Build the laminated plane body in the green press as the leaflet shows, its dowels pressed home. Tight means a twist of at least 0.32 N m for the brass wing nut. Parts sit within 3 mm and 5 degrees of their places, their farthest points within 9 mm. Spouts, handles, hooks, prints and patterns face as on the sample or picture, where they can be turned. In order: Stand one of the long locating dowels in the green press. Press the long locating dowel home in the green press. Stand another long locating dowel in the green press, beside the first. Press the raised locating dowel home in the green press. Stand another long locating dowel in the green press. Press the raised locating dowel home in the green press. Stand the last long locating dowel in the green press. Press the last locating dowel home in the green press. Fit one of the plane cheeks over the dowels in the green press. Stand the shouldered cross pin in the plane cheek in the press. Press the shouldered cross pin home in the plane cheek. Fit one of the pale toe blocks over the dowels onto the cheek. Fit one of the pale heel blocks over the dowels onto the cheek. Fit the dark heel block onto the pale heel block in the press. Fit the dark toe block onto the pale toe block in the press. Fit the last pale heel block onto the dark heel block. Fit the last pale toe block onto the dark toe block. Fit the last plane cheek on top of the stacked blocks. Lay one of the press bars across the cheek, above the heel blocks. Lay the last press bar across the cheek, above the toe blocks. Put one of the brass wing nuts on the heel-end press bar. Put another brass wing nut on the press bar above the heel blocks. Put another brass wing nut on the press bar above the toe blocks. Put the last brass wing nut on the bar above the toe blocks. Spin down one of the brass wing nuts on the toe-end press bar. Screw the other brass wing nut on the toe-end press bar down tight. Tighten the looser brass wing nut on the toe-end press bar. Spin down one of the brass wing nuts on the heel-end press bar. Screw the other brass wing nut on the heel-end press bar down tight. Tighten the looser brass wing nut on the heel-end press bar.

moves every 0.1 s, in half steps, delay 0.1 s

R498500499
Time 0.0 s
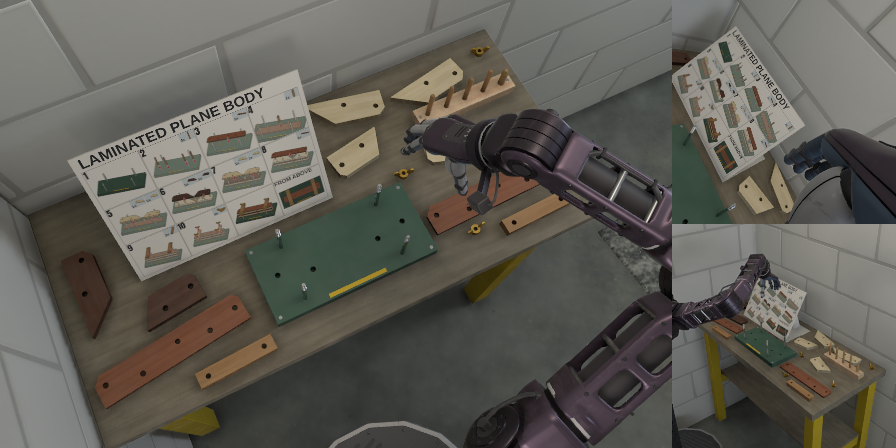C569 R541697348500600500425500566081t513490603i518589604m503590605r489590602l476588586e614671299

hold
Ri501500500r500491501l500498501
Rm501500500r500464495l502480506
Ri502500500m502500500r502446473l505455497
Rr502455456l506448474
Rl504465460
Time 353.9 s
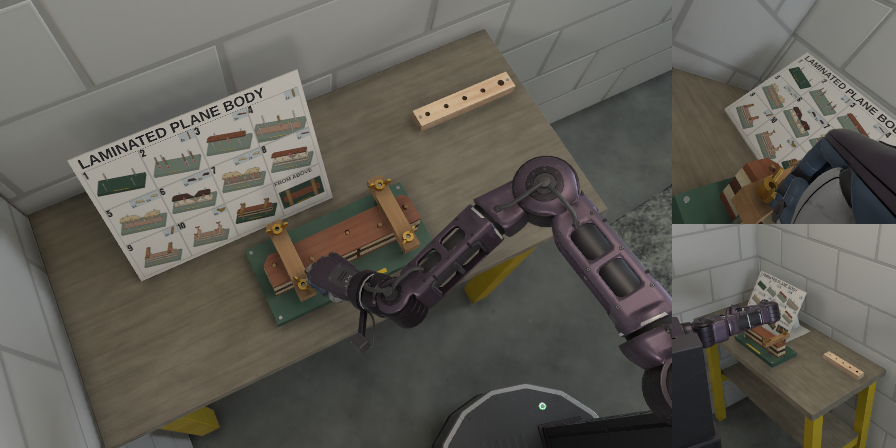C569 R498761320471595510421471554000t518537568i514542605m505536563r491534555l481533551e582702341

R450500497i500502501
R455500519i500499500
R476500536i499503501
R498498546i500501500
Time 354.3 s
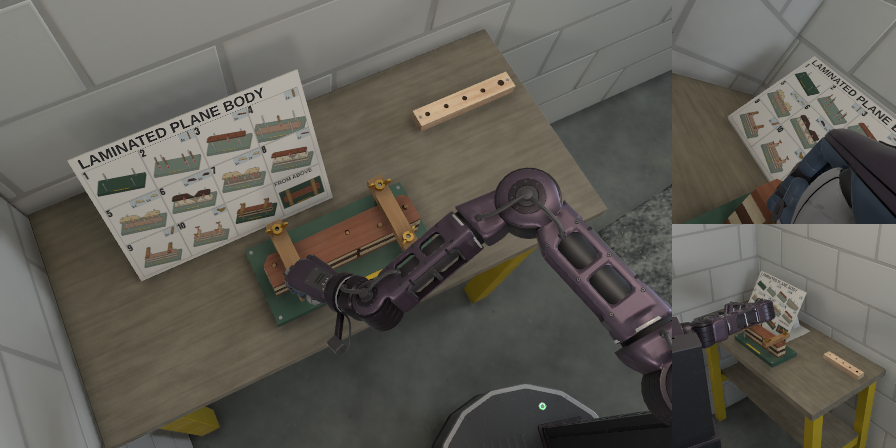C569 R488761321472595510421471554000t518537568i515539604m505536563r491534555l481533551e575703337

R525498537i500499500
R540498521i500500501
R534498506
Ri500501500
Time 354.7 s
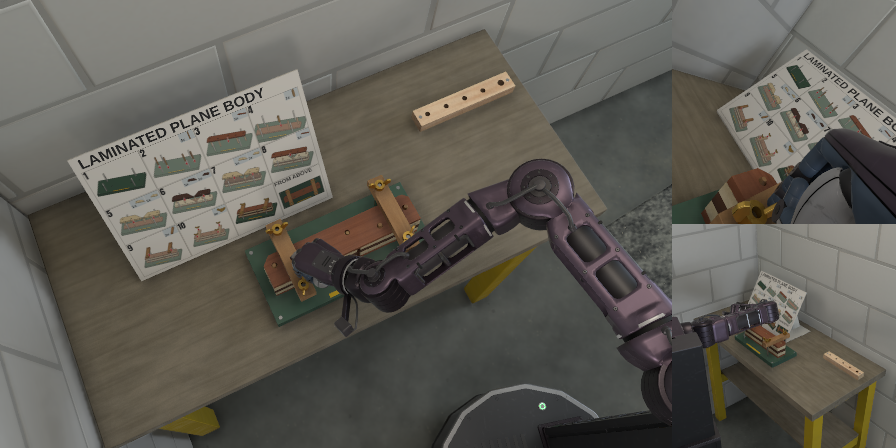C569 R493761328471595510421471554000t518537568i515540604m505536563r491534555l481533551e580703340

hold
hold
R496498499i500501500
R490496500
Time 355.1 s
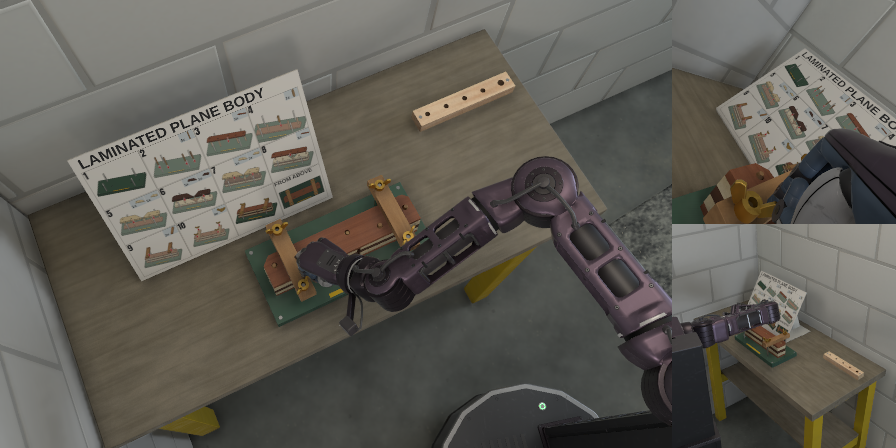C569 R494761328472595510421471554000t518537568i515539604m505536563r491534555l481533551e582702340

R487482499
R488466503i500501500
R482466529
R475478561i500501500
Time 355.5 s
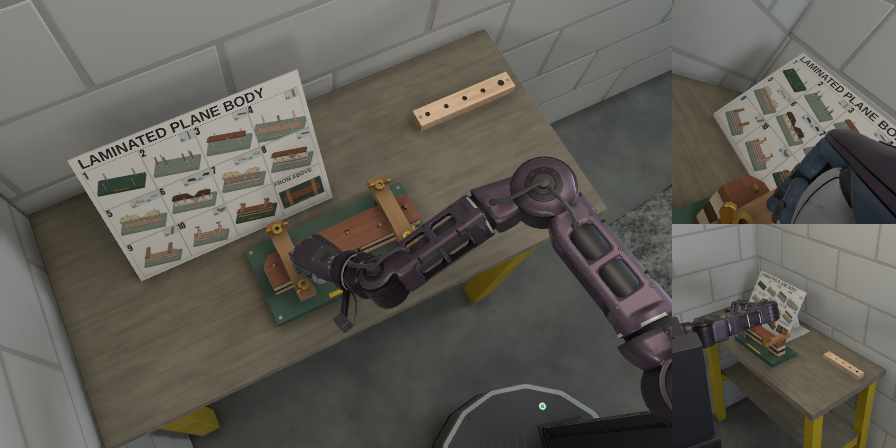C569 R491757329472595510421471554000t518537568i515538604m505536563r491534555l481533551e581702340

R471490585i499500500e498492500
R468496592e491492496
R470504583i500501501
R477512567i500502501
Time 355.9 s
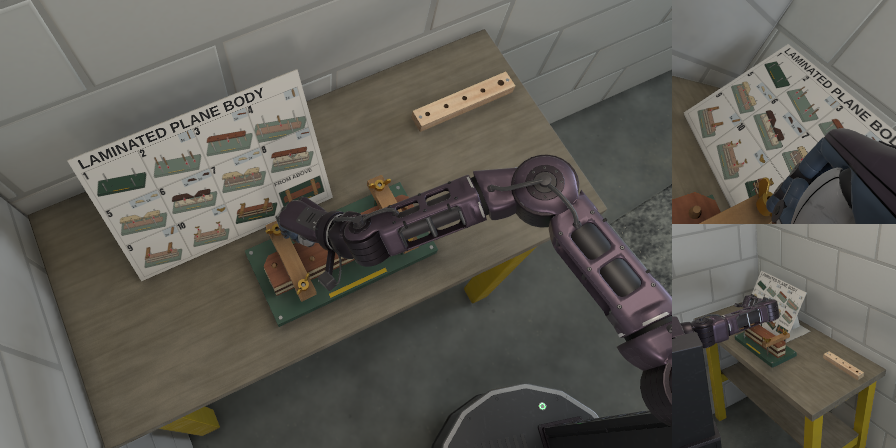C569 R485755346472595510421471554000t518537568i515538604m505536563r491534555l481533551e581700340

R488520538
R499524513
R518518490
R531506476
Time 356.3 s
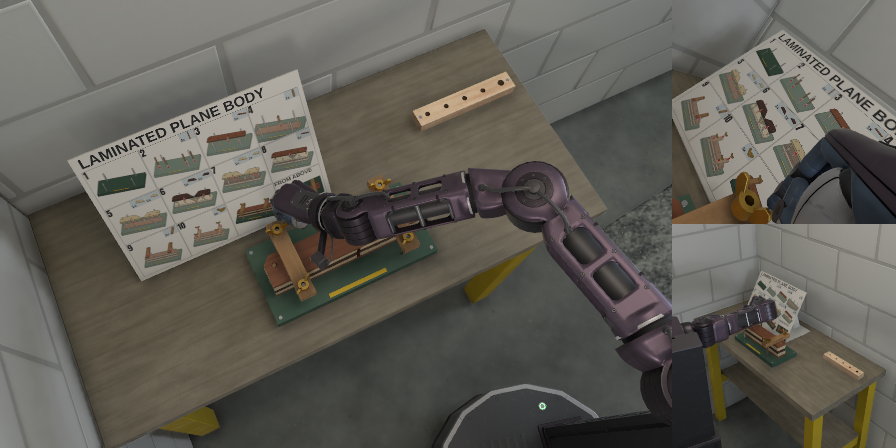C569 R483759353472595510421471554000t518537568i515540605m505536563r491534555l481533551e578702338

R524500462
R501500452
R475500456
R459498473i500497499
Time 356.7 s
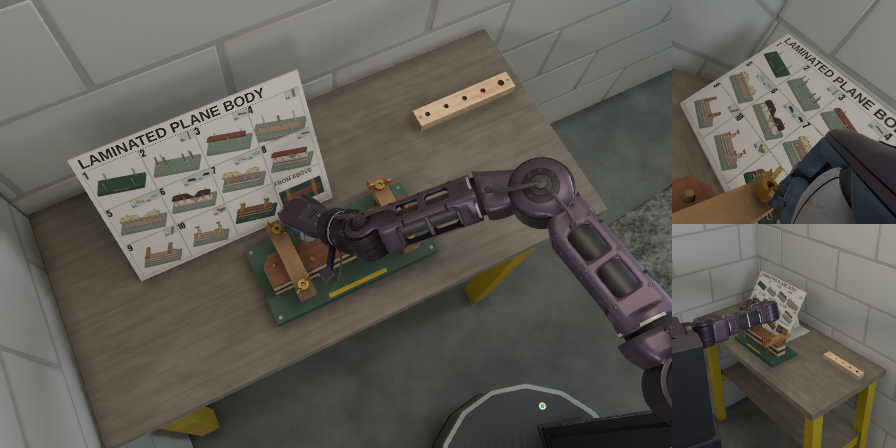C569 R485760346471595510421471554000t518537568i514542605m505536563r491534555l481533551e580702340

R452498495
R454500515
R473500535
R497498548
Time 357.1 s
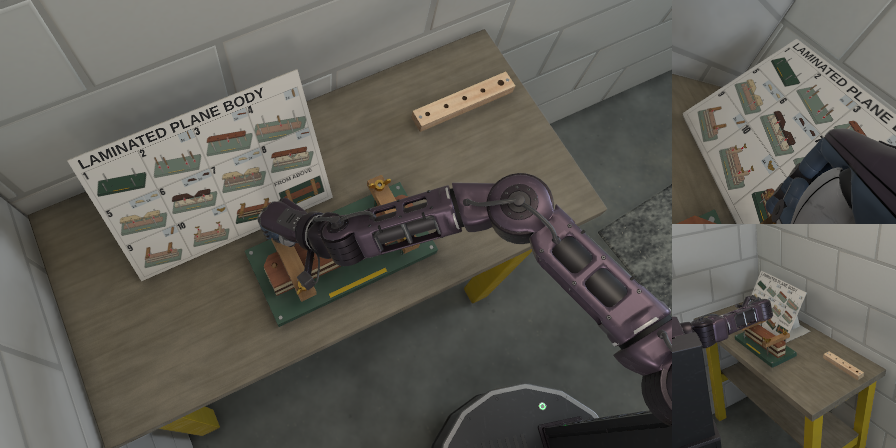C569 R476760346472595510421471554000t518537568i515537603m505536563r491534555l481533551e572703335

R522498542
R541498527i499503501
R550498505i499503501
R550498486i499502501
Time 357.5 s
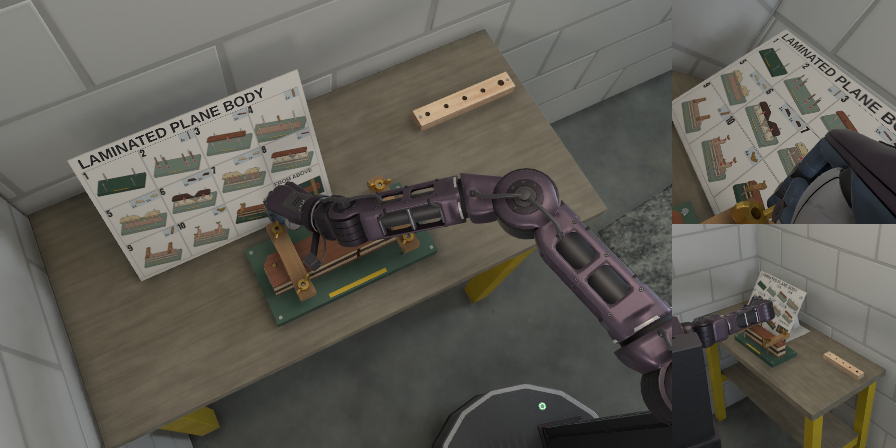C569 R480760353471595510421471554000t518537568i514540605m505536563r491534555l481533551e575703336

R535498463
R515498449
R487500452
R465500465i500498499e462500478
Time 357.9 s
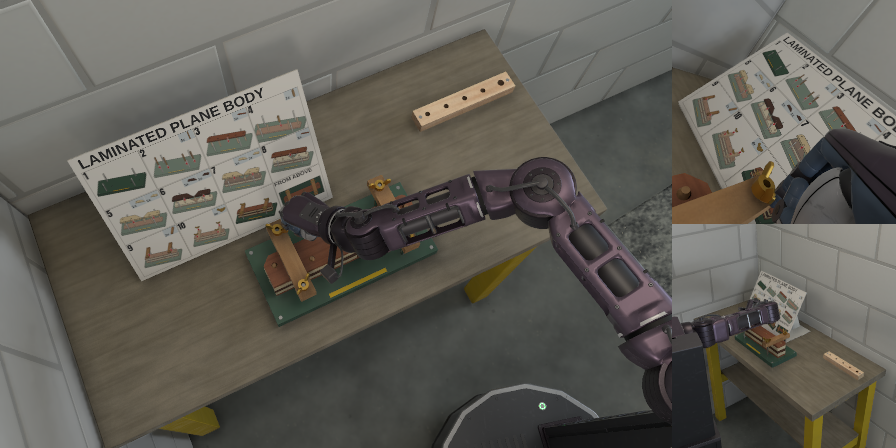C569 R486760347471595510421471554000t518537568i514542605m505536563r491534555l481533551e581702340

R451500485
R449498504
R464500529i500501500
R484498545i499505502
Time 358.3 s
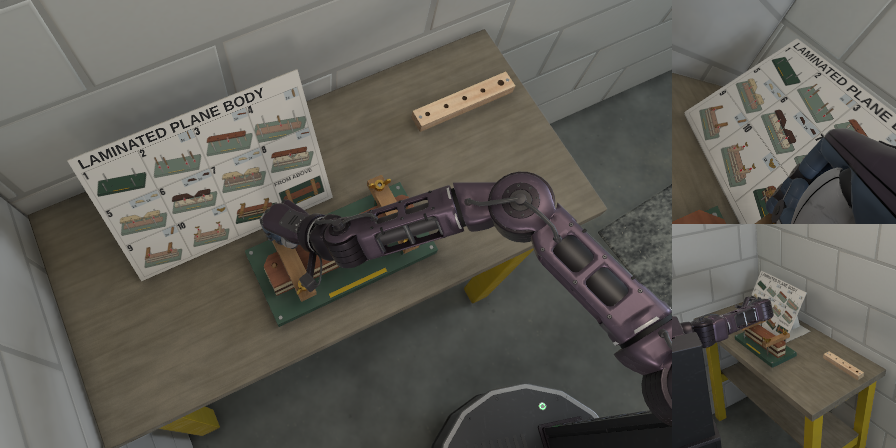C569 R477760345472595510421471554000t518537568i515537603m505536563r491534555l481533551e573703335

R512498544
R535498535i499506502
R549498515i499504501
R551498496
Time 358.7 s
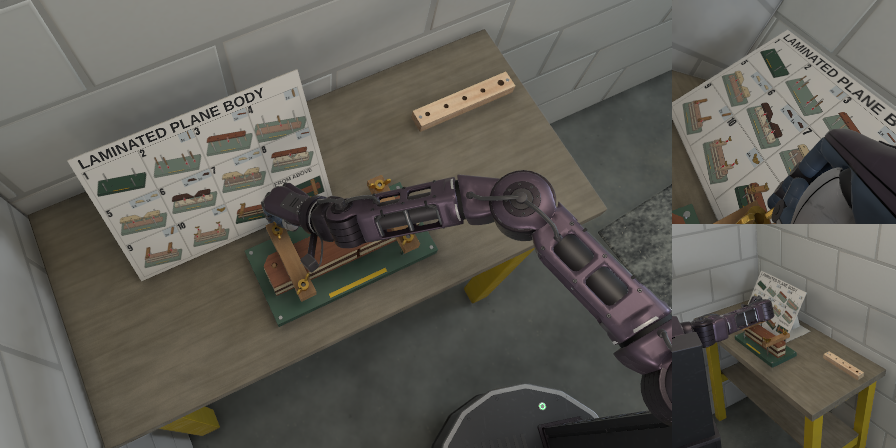C569 R479760353471595510421471554000t518537568i514541605m505536563r491534555l481533551e574703336

R543498472
R526498455
R499500451
R472500459
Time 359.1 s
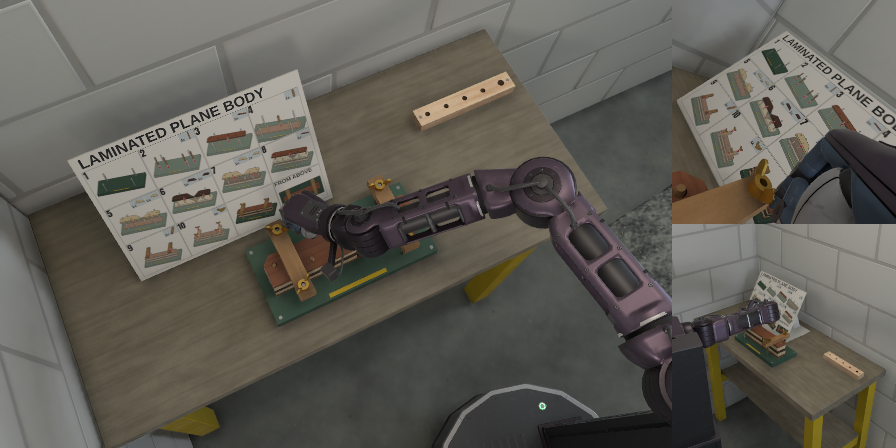C569 R486760348471595510421471554000t518537568i514541605m505536563r491534555l481533551e581702340

R455500476
R449500493
R457500518i499503501
R472498537i499503501
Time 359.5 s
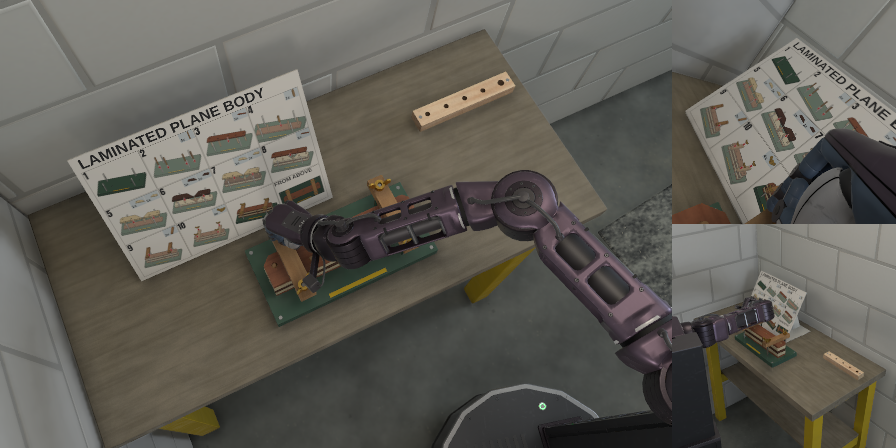C569 R478761345472595510421471554000t518537568i515538604m505536563r491534555l481533551e574704336

R498498546i499503501
R526498539i499504501e516492515
R544498523
R546498504
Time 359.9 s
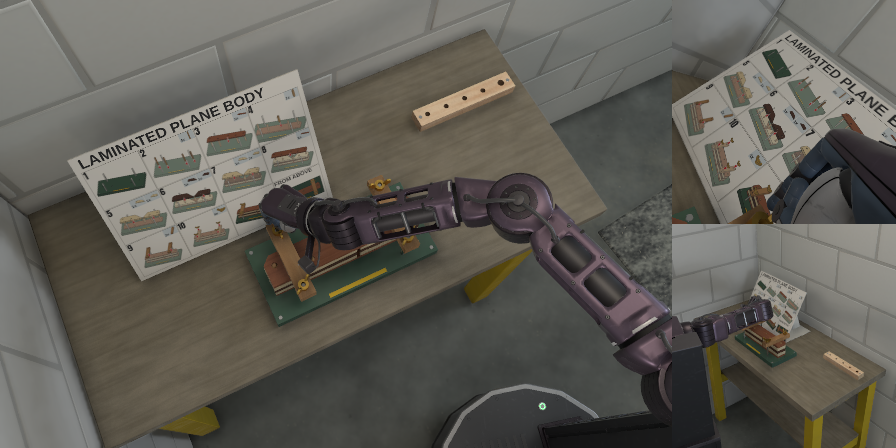C569 R478761352472595510421471554000t518537568i515540604m505536563r491534555l481533551e573704335

R532498497i499504501
hold
hold
hold
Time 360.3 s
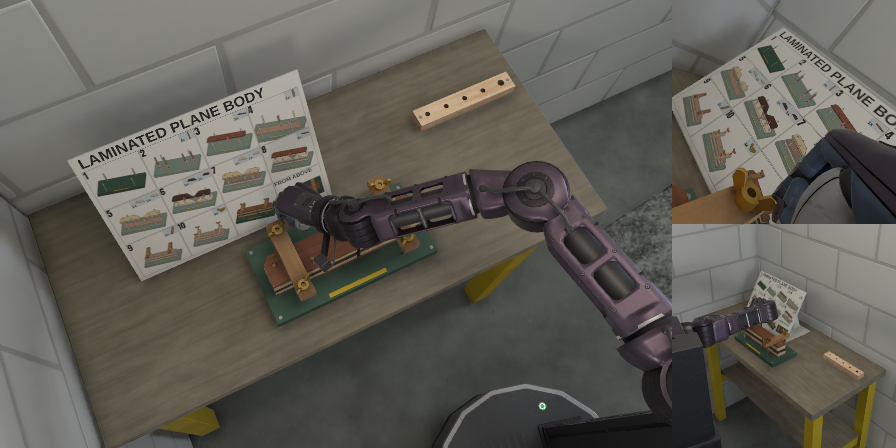C569 R483761353471595510421471554000t518537568i514542605m505536563r491534555l481533551e578702339

Ri500502500
Ri500501500
Ri500501500
R503500495i500501500
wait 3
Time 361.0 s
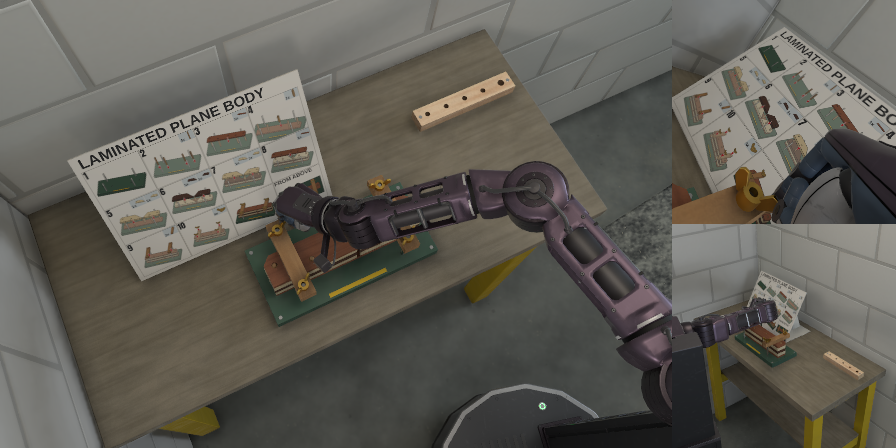C569 R483761353471595510421471554000t518537568i515541605m505536563r491534555l481533551e578702339

R501498498
hold
hold
R503498495
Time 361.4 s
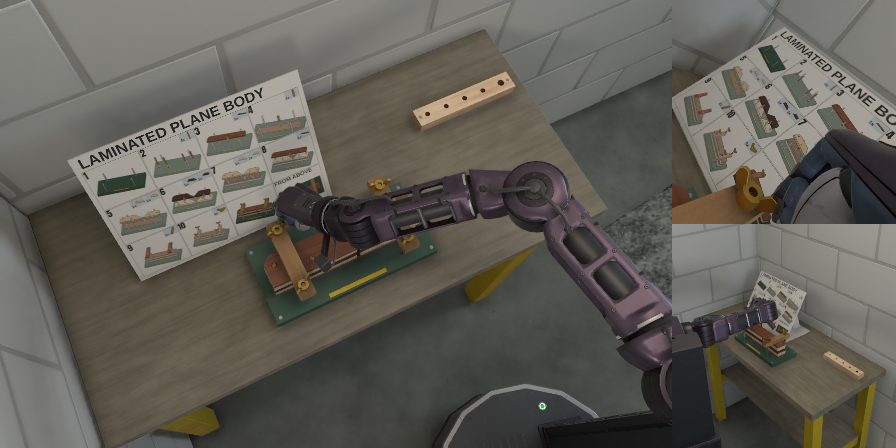C569 R484761353472595510421471554000t518537568i515541605m505536563r491534555l481533551e578702339

R506502492
R508504492i499501500
R510504489
R510504489
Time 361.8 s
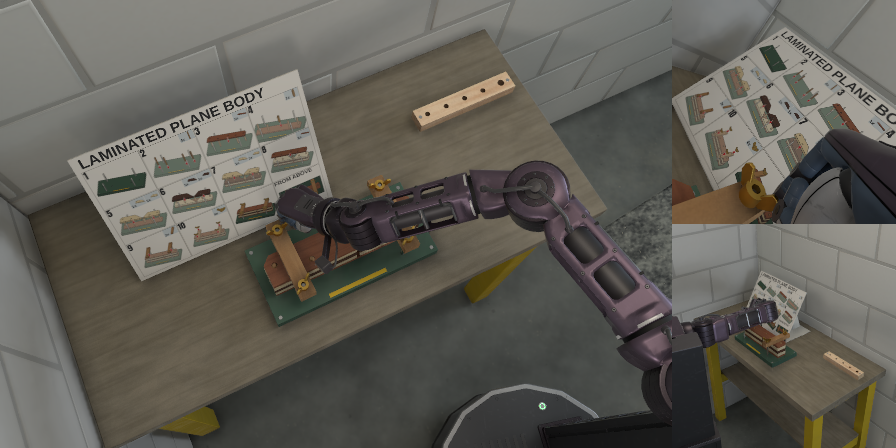C569 R484761352471595510421471554000t518537568i514541605m505536563r491534555l481533551e579703339

R510502489
R507500488
R507498486
R505498485
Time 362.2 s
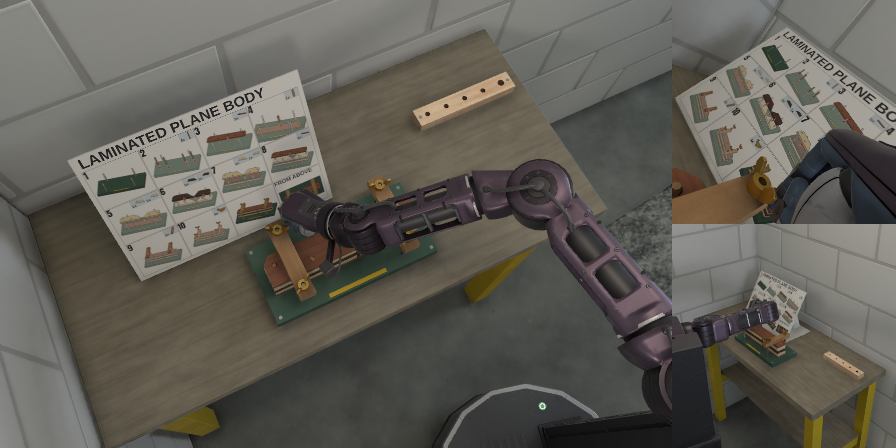C569 R486762350471595510421471554000t518537568i514541605m505536563r491534555l481533551e580703340

R502498483
R498498484
R496498484
R494500485i499502500
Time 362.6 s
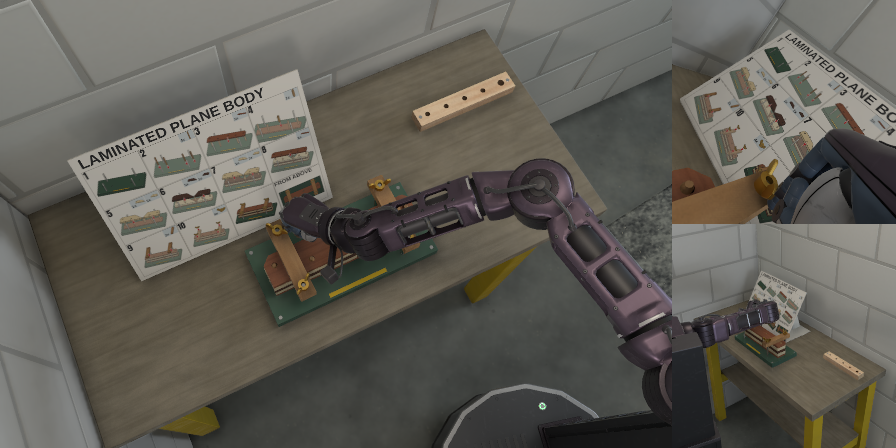C569 R486762348472595510421471554000t518537568i514540605m505536563r491534555l481533551e580703340

R492500483
R492498485i499503500
R491498488
R489500488i499504501
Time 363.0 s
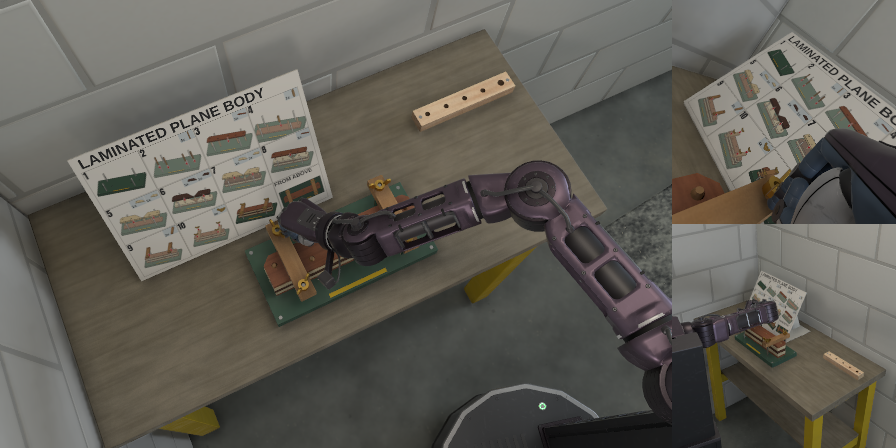C569 R485762346472595510421471555000t518537568i514540605m505536563r491534555l481533551e579703339

R487500489
R485500489
R481500490i499505501
R481500490
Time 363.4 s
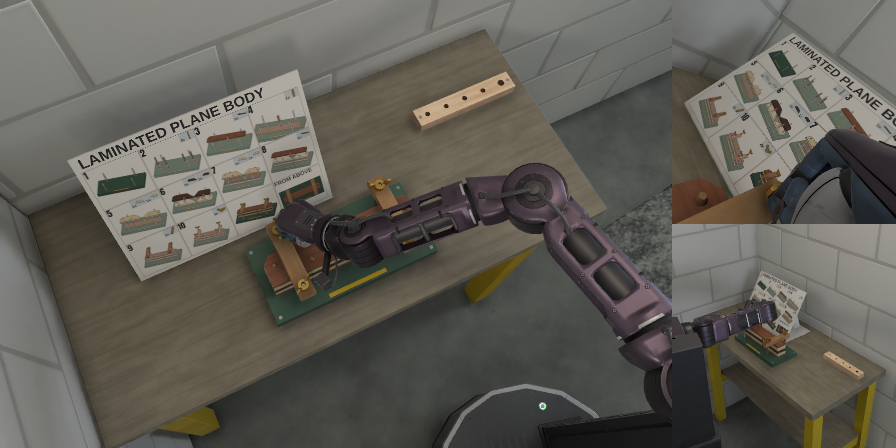C569 R484762345472595510422471555000t518537568i515539604m505536563r491534555l481533551e577703338

R479502490
R480502492
R480502492
R478502495
